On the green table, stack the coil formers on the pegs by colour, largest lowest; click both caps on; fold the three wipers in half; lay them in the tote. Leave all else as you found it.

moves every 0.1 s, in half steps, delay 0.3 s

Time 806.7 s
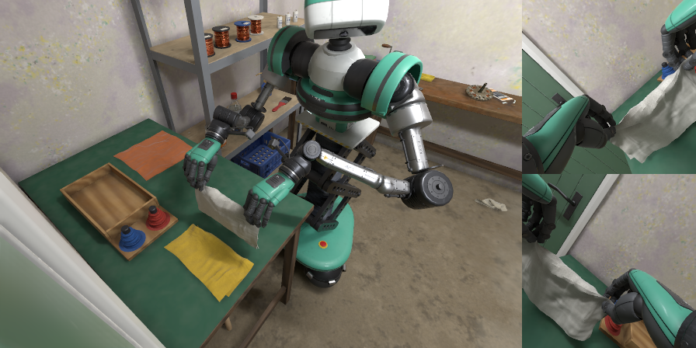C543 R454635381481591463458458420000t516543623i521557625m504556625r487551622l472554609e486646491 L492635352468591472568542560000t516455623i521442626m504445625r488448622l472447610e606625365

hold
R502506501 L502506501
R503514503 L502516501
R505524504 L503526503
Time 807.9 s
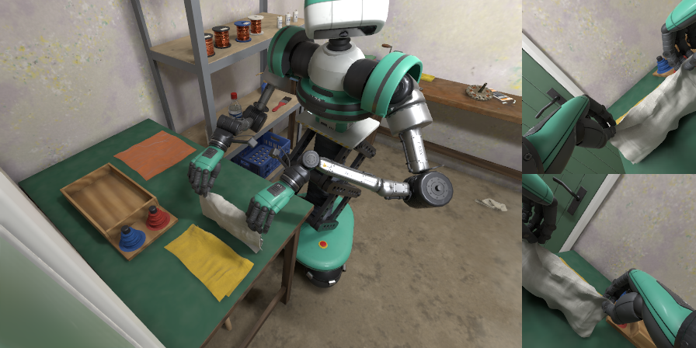C543 R456644383481591462458458420000t516543623i521557625m504556625r487551622l472554609e489649496 L494645354468591472568542560000t516455623i521442626m504445625r488448622l472447610e609628368

R515526520 L515526520501500498500
R516526518 L515526520
R517524520 L515524520
R516524521501500498500 L516524521501500498500e513500503
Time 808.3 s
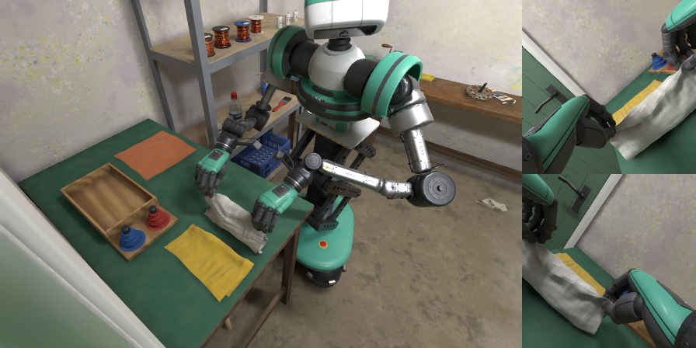C543 R459650387481591463458458419000t516543623i521557625m504556625r487551622l472554609e492651501 L497651358468591472568542560000t516455623i521442626m504445625r488448622l472447610e613630370

R518524522 L516524521
R516522521504500498500 L516522521501500498500
R518520522 L516520524503500497500
R518520522504500498500 L516522524
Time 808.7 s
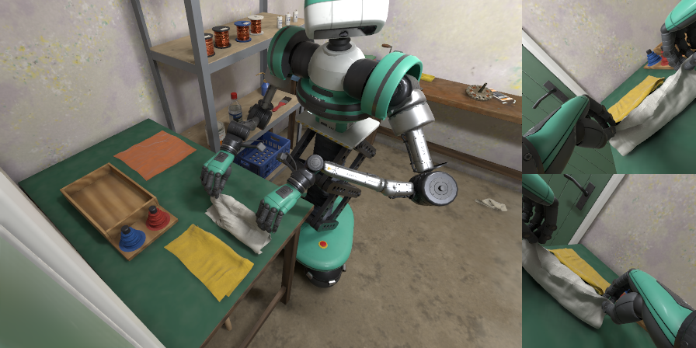C543 R462655391481591464458459419000t516543623i521557625m504556625r487551622l472554609e495653507 L500656362469591473568541560000t516455623i521442626m504445625r488448622l472447610e616630372

R518522525 L516520524503500497500
R518520522503500500500 L518522522
R518520522503500500500 L518520522503500497500
R518520522504500498500 L519522524
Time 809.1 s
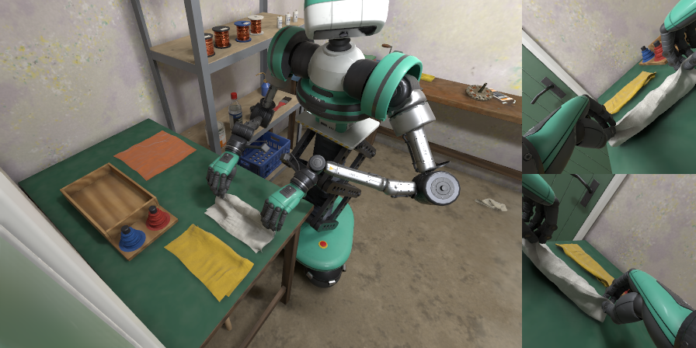C543 R466660396482592466457461418000t516543623i521557625m504556625r487551622l472554609e498654512 L504660367471592474569539561000t516455623i521442626m504445625r488448622l472447610e618631373

R518520525 L518520522503500497500
R518516525503500497500 L518518525
R520512527 L520512527501500498500
R521512528503500500500 L521512528501500498500
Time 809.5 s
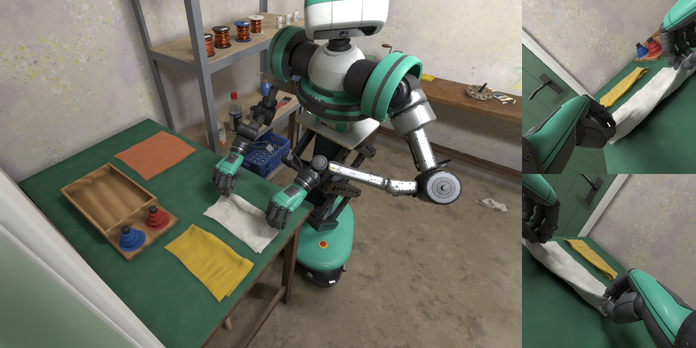C543 R470664401483593467457463418000t516543623i521557625m504556625r487551622l472554609e501654517 L507665371472593475569537562000t516455623i521442626m504445625r488448622l472447610e621632375

R522510526 L520510527
R517508520 L516508524501500498500
R511506515501500498500 L512504517e506496499
R505504509 L505504509501500498500
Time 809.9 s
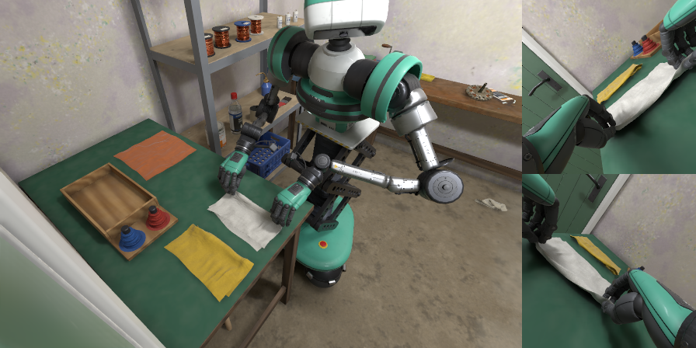C543 R474667406484594469457465417000t516543623i521557625m504556625r487551622l472554609e504654523 L511668377473593476570536562000t516455623i521442626m504445625r488448622l472447610e624632377

L502502501
hold
hold
hold
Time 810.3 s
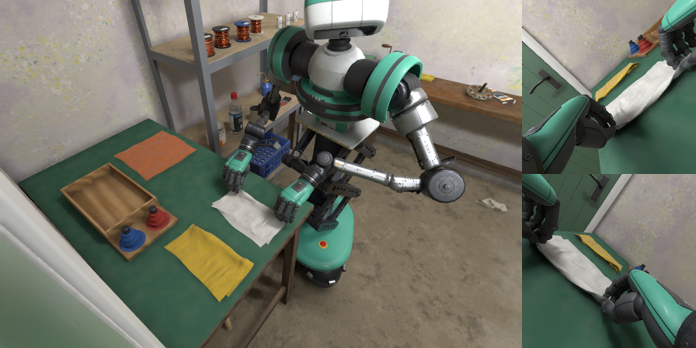C543 R476668409484594470456466417000t516543623i521557625m504556625r487551622l472554609e506654526 L514669380474594477570535562000t516455623i521442626m504445625r488448622l472447610e625632377

Rt500509496i499492497m500497499r500502500l500501500 Lt500492496i499508497m500502499r500499500l500498500
Rt500497500i499501499m500505500r500509501l499508501 Lt500505500i500499499m500494500r499491501l498491501
Rt499484501i500511500m500513500r500517501l499514501 Lt499519502i500489500m500487501r500483501l499483500
Rt499479502i500515500m500514500r500518500l501514500 Lt499523502i500486500m500486501r500481500l501486500
Rm500511500l501510500 Lt499518501i500488500m500488500r500488499l501491499
Rl501508499 Lm500494500l501493499
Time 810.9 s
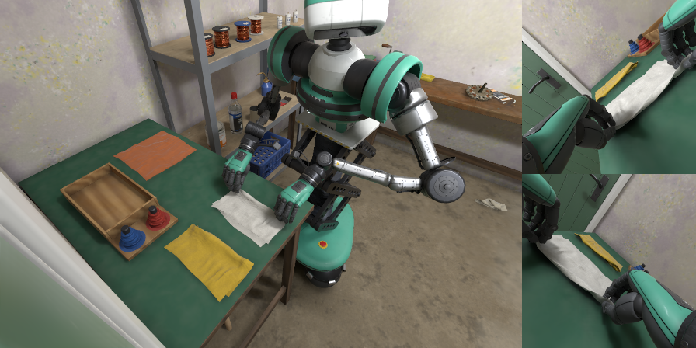C543 R476668409484594470456466417000t516542623i521557625m504557625r487555622l472556609e506654526 L514669380474594477570534562000t516456622i521442625m504444624r488446622l472444610e625632377

Lt500503500i500498500
hold
hold
Lt500502500
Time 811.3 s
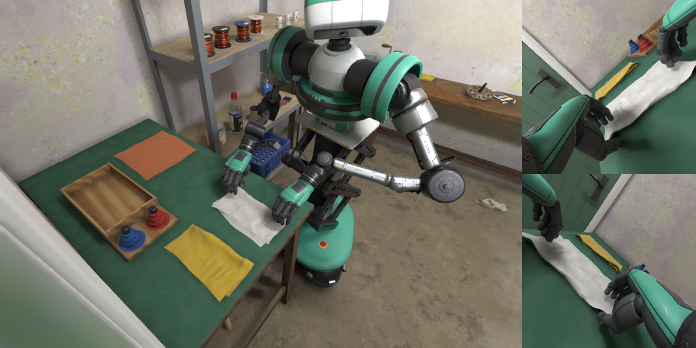C543 R476668409484594470456466417035t515522625i521572625m504572625r487572622l472572610e506654526 L514669380474594477570535562034t515477624i521428625m504429625r487428622l472428609e625632377

hold
Lt500502501
hold
Lt501502501
hold
R502494501 L502496501t501503500
R503488503503498500500 L502490504501500498500
R503478505505498497500 L503480505503500497500t500501500
R505468507508500496500 L504470508505500494500
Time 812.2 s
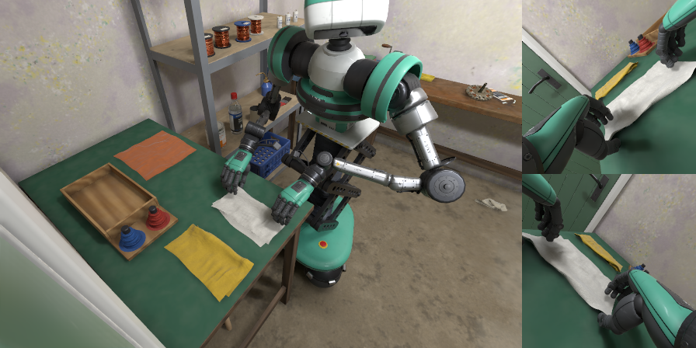C543 R476668409484594470456466417036t515521625i521572625m504573625r487573622l473574609e506654526 L514669380474594477570534562035t515478625i521428625m504428625r487428622l472425609e625632377

R502462507509502495500t500495500i500505500m500505500r500506500l500506500 L504464508506500492500t499504500i500494500m500494500r500494500l500494500
R496462507512502495500t500489500i500511500m500511500r500511500l500508500 L499464507509500492500t500510500i500489500m500488500r500488500l500490500
R486466507515504491500t500484500i500515500m500515500r500514500l500514500 L493466505512500489500t500514500i500486500m500485500r500486500l500486500
R476466506516506490500t500483500i500517500m500517500r500516500l500514498 L486466501513500485500i500490500r500490500
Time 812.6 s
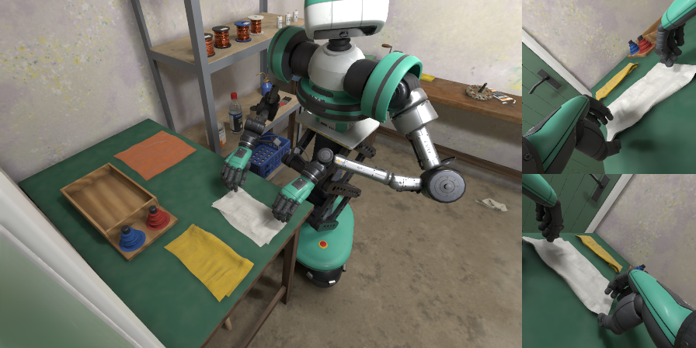C543 R477664411486595473456469415036t515521625i521572625m504573625r487573622l473574609e504654525 L515666381477595479571532563037t515480625i521428625m504428625r487428622l472425609e625631376

R472468505517506488500t500483499i500514500m500516500r500516499l500513496 L482464500514502483500
R472468505519506490500t500489500i500510500r500511499l500509496 L479466501514502483500
R476472506518506491500l500507497 L482470500514502486500
R481476505514504493500i500502500l499505498 L486476501512500489500
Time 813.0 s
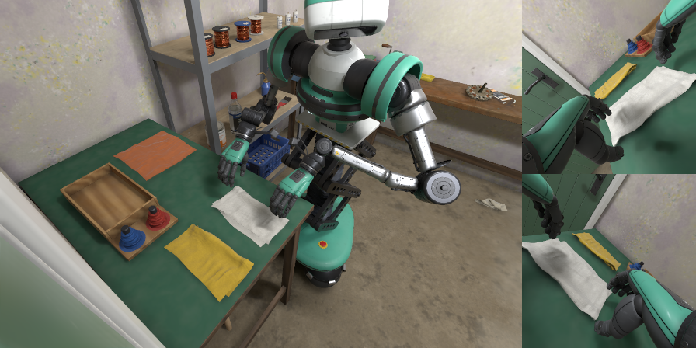C543 R475657412491598482453480414069t515505625i521589625m504589625r487588622l472591609e500654518 L514659383484598486573521565065t515493625i521413625m504413625r487413622l472410609e619632375

R489484504508502496500 L492484501506500492500
L497492500
hold
R500500500
